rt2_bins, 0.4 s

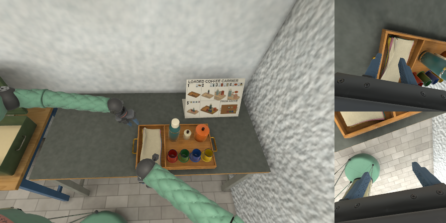R 418 -380 1003, 2 -10 -100, 18 -98 10, 98. L 738 -158 967, 10 -37 -92, 23 -90 38, 40. Base. Camera 233 -463 1902, 57 10 -82, 22 -98 3

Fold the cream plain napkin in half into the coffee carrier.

0 114 78 127 138 130 117 10 128 128 128 128 128 128 161 128 128 128
